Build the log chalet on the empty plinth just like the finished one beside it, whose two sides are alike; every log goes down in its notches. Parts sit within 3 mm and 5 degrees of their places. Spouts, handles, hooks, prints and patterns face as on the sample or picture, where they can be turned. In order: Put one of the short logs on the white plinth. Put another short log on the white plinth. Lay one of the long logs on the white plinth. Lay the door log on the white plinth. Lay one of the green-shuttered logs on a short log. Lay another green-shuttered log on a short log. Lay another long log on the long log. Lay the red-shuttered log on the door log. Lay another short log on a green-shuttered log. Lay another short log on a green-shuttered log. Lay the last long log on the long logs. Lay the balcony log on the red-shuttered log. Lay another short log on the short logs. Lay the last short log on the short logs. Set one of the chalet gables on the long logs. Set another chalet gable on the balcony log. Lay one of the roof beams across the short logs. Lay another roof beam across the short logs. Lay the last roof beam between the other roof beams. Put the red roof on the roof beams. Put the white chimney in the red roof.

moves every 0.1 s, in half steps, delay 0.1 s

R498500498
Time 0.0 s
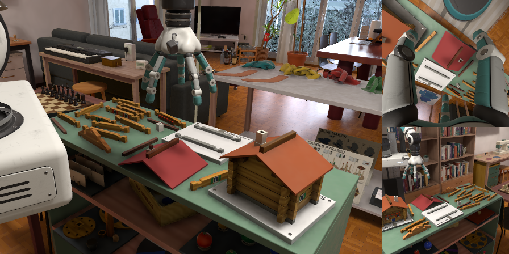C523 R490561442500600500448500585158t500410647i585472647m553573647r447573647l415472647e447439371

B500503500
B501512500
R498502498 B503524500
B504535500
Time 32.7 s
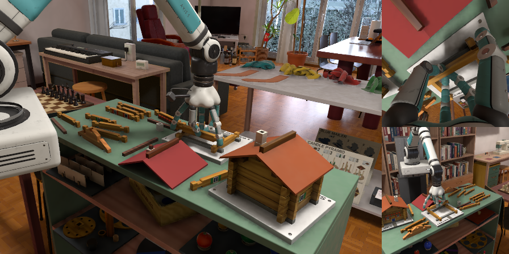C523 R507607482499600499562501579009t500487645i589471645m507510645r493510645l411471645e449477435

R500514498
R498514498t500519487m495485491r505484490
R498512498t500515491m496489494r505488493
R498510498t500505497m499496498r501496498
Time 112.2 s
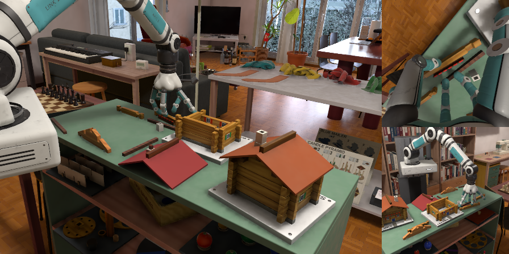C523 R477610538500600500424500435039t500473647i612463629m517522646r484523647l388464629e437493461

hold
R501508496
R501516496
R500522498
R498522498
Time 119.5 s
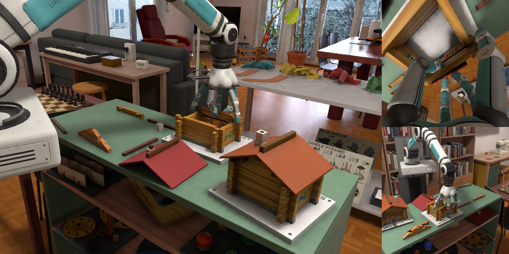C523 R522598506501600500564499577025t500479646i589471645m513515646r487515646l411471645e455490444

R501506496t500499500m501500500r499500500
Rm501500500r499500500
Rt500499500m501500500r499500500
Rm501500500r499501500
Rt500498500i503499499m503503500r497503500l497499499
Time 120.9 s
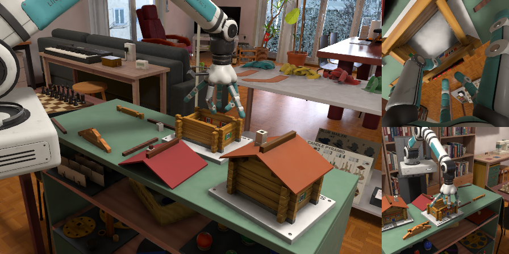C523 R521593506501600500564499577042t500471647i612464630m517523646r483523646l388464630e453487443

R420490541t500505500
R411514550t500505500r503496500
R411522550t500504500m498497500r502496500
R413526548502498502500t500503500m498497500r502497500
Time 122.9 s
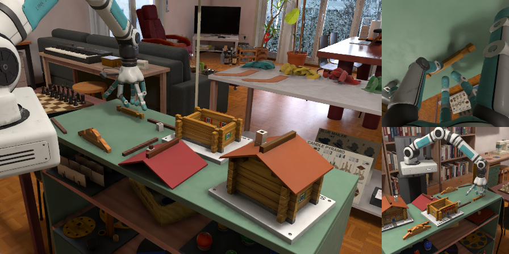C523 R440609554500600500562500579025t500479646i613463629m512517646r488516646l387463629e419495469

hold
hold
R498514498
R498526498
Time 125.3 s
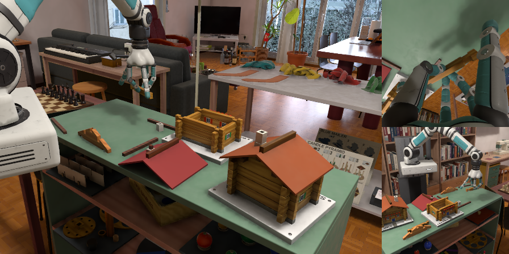C523 R454590542500600500581500558009t500487645i600467640m507511645r494511646l400467640e424481457

R572498437500538500500
R571496439500536500500
R571496439500536500500m494487492r507484490
R573496439498538500500
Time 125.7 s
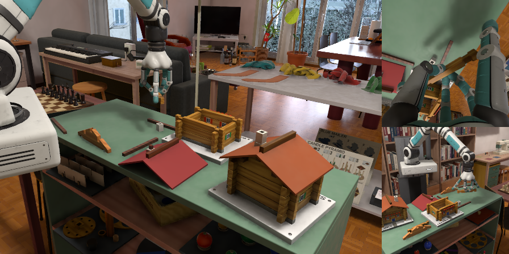C523 R470590529500600501594500533009t500487645i600467640m507511645r494511646l400467640e430476450

R573498439498538500500
R571496439500538500500
R571496439500538500500
R573496439500538498500
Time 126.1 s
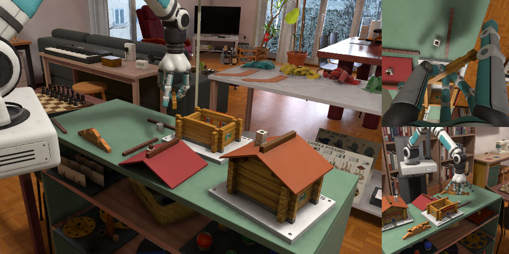C523 R486589516499600500600501504009t500487646i600467640m507511645r494510646l400467640e436475444

R573498439500538498500
R571496439500536500500
R571496439500536500500
R573496439498538500500t500518489m495487492r506484490
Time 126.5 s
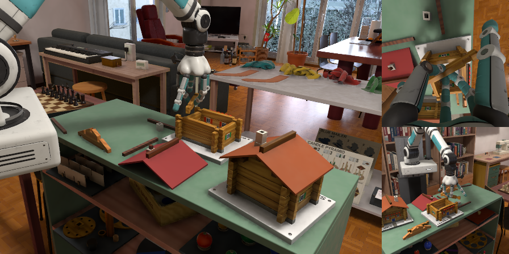C523 R504588501499600501596501473009t500487646i600467640m507511645r494510646l400467640e444474437

R571498439498538500500
R567500442500536500500
R563502447500532498500
R552510455500524498500
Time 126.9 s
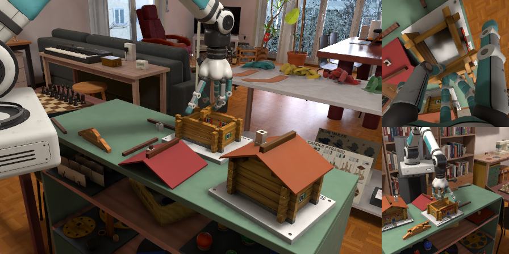C523 R519587489499600501585501447010t500487646i600467640m507510645r493510646l400467640e450476433

R537518467500516500500
R522518480500508500500t500518489m495488493r505484491
R511518488m496488493
Rt500517489
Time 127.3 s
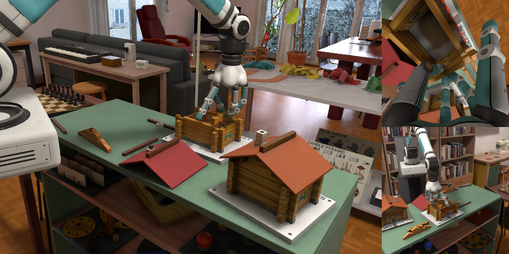C523 R526590483499600501579501438010t500487646i600467640m507510645r493510646l400467640e454478431

R498504498r505485491
hold
hold
R500502498500500502500m497489494r504485492
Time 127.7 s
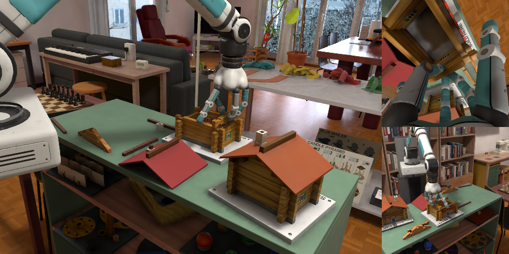C523 R527591482499600500579501439010t500487646i600467640m507510645r493510646l400467640e454479432

R501504496499500504500
R503506496501500504500
R501506496501498504500
R499510496499498504500
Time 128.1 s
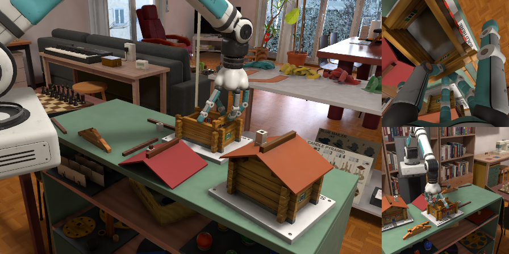C523 R527592483497600500579502439010t500487646i600467640m507510645r493510646l400467640e455480432

R500514498t500516490
R500514498r503485491
R500514498t500512493m498492496r504490494
R498510498t500504498m499497499r501496498
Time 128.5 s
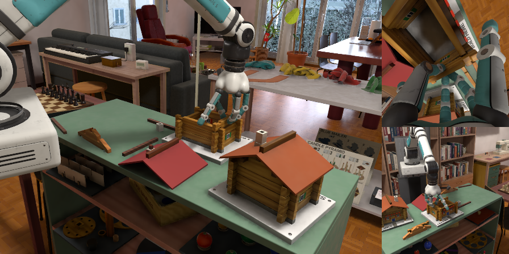C523 R527595482495600500579504439010t500487646i600467640m507510645r493510646l400467640e457482433

R498506498t500499500m500501500r500501500
hold
Rm501501500r499501500
Rt500500499
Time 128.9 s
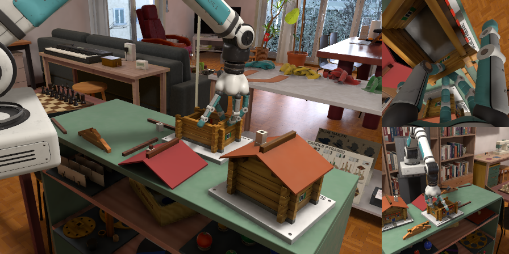C523 R527596482496600500579504439014t500485647i600467640m508512646r492512647l400467640e457482433

Rt500497500m502502500r498502500
Rt500493500i504499497m505506500r494506500l496499497
Rt500493500i507498495l492497493
Rt500496500r496504500
Ri506498495m502501501l494498495
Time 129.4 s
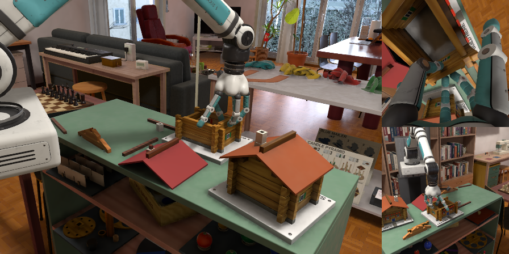C523 R527596482496600500579504439026t500478646i604466637m512517646r488517646l398467638e457482433

R501486496l494498495
R503470496500502500500i504499497m500500501
R514466489502512502500i504499497l490497491
R526474481506524503500t500502500i506498495m499499500r501499500l492498493
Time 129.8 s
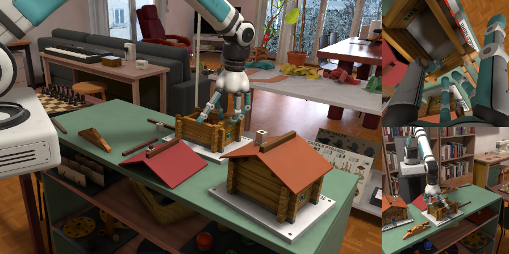C523 R527593482496600500579503439028t500478646i607465635m513518646r487517646l395466636e456481432

R531484478506532503500t500502499m499498499
R528492481506536503500t500508497i501499499m496494497r504494497l498500498
R526496483506538501500t500502500i502499498m499498500r501499500l498499498
R526498481508536502500t500504498i499500500m497497498r503497498l500500499
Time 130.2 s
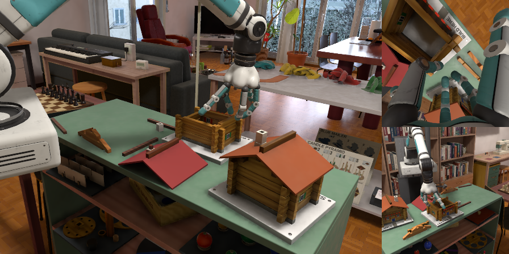C523 R533589479494600505564508423024t500481645i612464630m512516646r488516646l389464631e459482429

R526498481508536502500t500497502i501500499m501502502r499502502l497499497
R526500481508538502500t500502499m499499499r501499499l498499498
R526500481506538499500t500506498i499500501m497495498r503495498l501500500
R526500481506536499500t500499501i504499496m501501501r499501501l496499496
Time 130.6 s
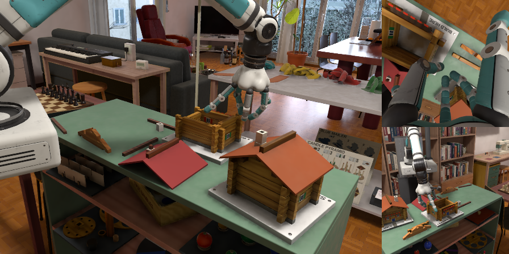C523 R540588475495599513536514408019t500483645i610464632m510514646r490514645l390464632e461482425

R526498481506536499500i503499497l497499497
R526500481506536499500r498503502l497499498
R526500483509536498500i503499497l497499497
R526502483507538497500
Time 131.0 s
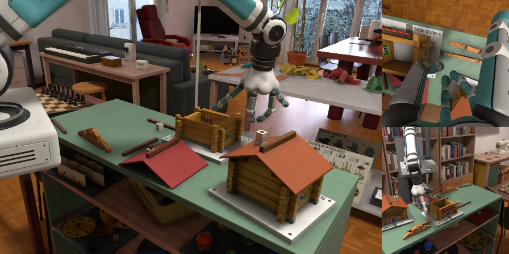C523 R545588472499599517513517402021t500482646i611464631m511515646r489515646l390464632e462482423

R524504482507538497500
R524508482507536497500
R524510482507536495500
R522516484505536495500
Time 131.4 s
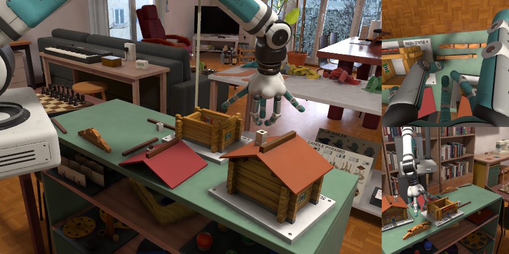C523 R552589468508597522482523404022t500481646i611464631m511515647r489515646l388464630e463482420

R519520485505536495500
R517524487505538495500
R512526490505538495500
R510530492505536495500
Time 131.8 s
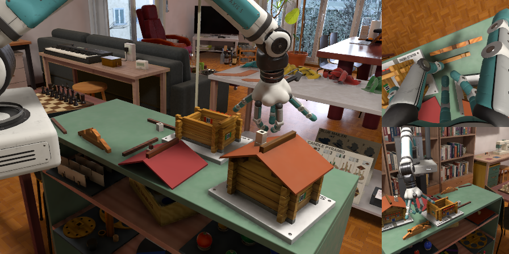C523 R556592466516596522460527412022t500481646i611464631m511515647r489515646l388464629e464482419

R507542493503530496500
R505552495503522496500
R502554498501512496500
R498550498500504498500
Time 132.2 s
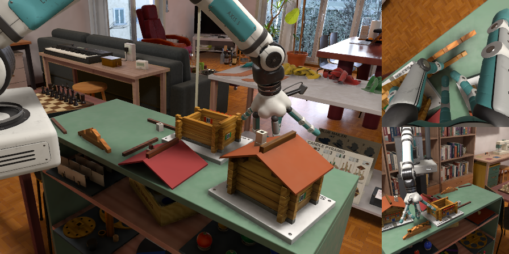C523 R559602464524595520441531425022t500481646i611464631m511516647r489515646l388464629e466486421

R498540498
R498526498
R498512500
hold
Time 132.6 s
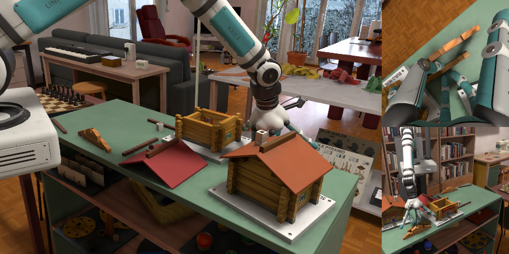C523 R559610464525595520441531425022t500481646i611464631m511516647r489515646l388464629e468488422

hold
hold
R498512498
R498524498
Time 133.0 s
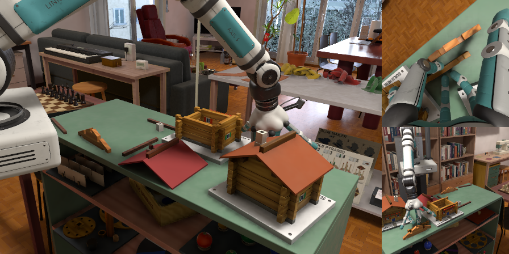C523 R558611464525595520441531425022t500481646i611464631m511515647r489515646l388464629e469489422

R500526498
R500520498t500502500i502499498m499498500r501499500
R498512498t500505500m497496500r503496500
R498508498
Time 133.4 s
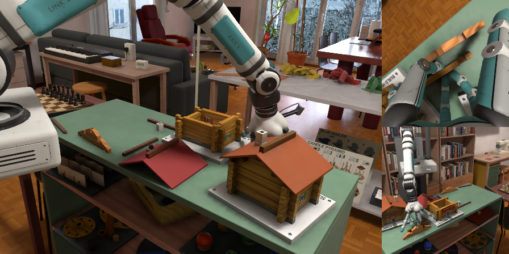C523 R558615464525595520441531425019t500483647i612463630m511514647r490514647l388464629e470492422

Rt500505500i501500499m497496500r503496500
Rt500504498m497497498r502497498
Rt500513492i497501502m493491493r506491493l504501504
Rt500519486i495502505m490486488r510486488l506502505
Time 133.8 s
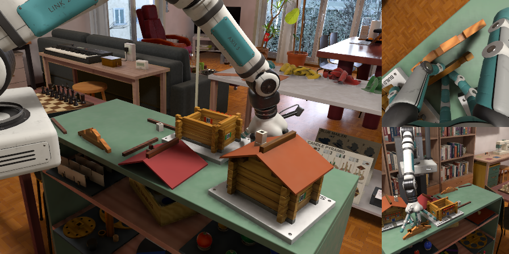C523 R558616464525595520441531425013t500486647i612464630m508512647r492512647l388464629e470492422

Rt500516489i493502506m493487491r508488491l506502505
Rt500518489i494502505m493486491r508486491l506502505
R498498500t500521486i494502504m491483489r509483489l506502505
R498486500t500522485i495502503m490482488r510483488l506502505
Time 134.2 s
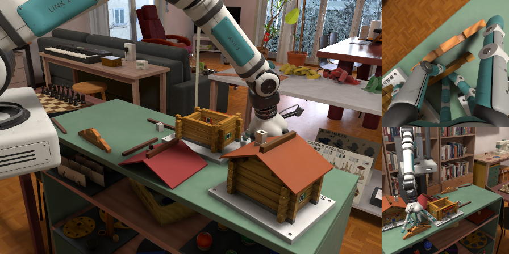C523 R558616464525595520441531425010t500488645i604466637m507511645r493511645l394466635e470492422

R498468498i497501502m491482488r509483488l506502504
R498442498t500521485i494502504m492483488l505502503
R498420498t500520486i493502504m492484489r508484489
R496406499t500520487i495501503m493484489l505502503
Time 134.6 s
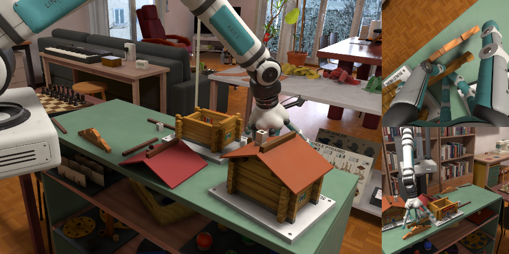C523 R558606464525595520441531425009t500488645i598468641m506511645r493511645l402468641e468488421

R491404502500494502500i497501501r507484490l506502503
R482418511498482502500t500519487i497501501
R472438519498470502500m493484490l504501502
R462460527495464503500i496501502m494485490r507485490l504501502
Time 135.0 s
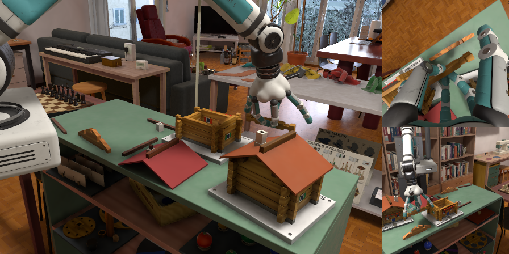C523 R556587466523595521448530420009t500487645i592470643m506511645r493511645l407470644e461478419

R456478528495464503500r506485490
R453492530496464501500t500519488
R453498532498464502500
R453502532498464502500
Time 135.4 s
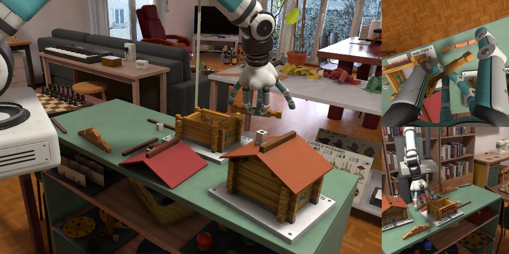C523 R546583473515596523472527408009t500487646i590471645m507510645r493510645l410471645e456475420

R453504530496464501500m495485491r506485491
R453504530496464501500
R453504532496464501500
R451504531496464501500
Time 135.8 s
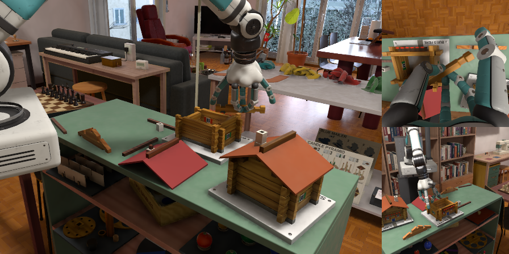C523 R534583481507597523501523403009t500487646i589471645m507510645r493510645l411471645e453473424

R453504530496464499500t500518488m496485491r505485491
R453504530496464499500
R451504531496464499500r504486492
R453504532496464499500
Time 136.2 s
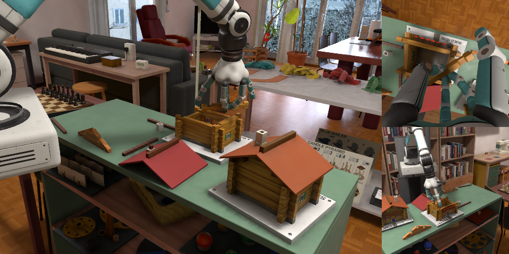C523 R524584489502598521528519406009t500487646i589471645m507510645r493510645l411471645e450472427

R453504532496464499500m496485492
R453504530496464499500
R451504529496464499500
R453504532496464497500
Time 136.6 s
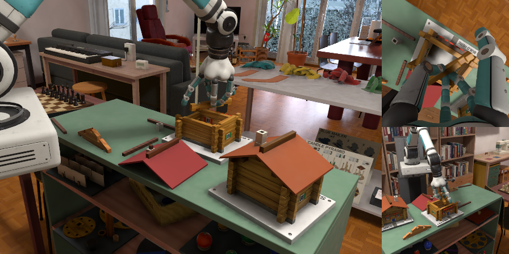C523 R514585496497598517553516416010t500487646i589471645m507510646r493510645l411471645e447472431

R453506530498466498500
R456508526498468498500m497485491r503485492
R460512525498470498500
R468516520498476498500
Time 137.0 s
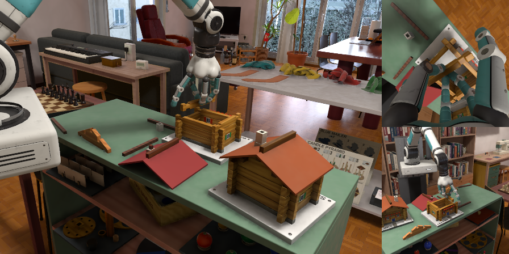C523 R505586502496599515570513430010t500487646i589471645m507510646r493510645l411471645e444472433

R477518514498482500500
R484518507500490500500
R491516502500496500500
R496510499500498500500
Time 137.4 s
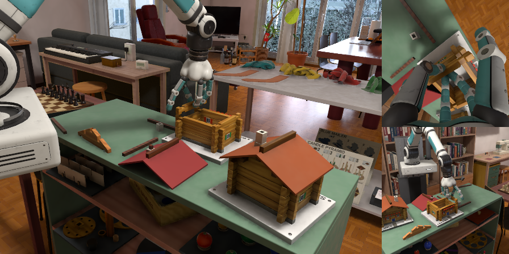C523 R501590505495599513578512438009t500487646i589471645m507510645r493510645l411471645e443474437

Rm498485492r502485492
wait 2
R500504498498500500500
R502508498496500501500
R500514498
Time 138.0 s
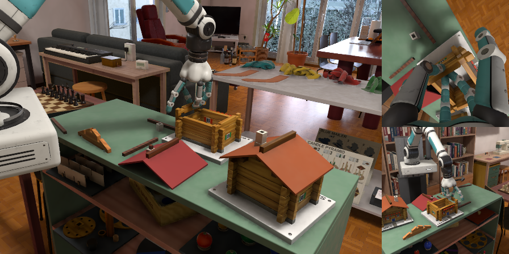C523 R501591505495599512578512439009t500487646i589471645m507510645r493510645l411471645e444474437

R500516498
R500516498500500500500
R500514498t500514491m499489494r503490494
R498512498t500505497m500496498r500496498
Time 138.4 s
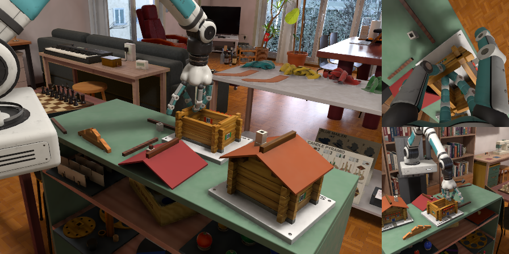C523 R501594506494599511578511439009t500487646i589471645m507510645r493510645l411471645e445476439

Rt500499500m500501500r499500500
R499502496r499500500
Rm501501500r499501500
Rt500500499
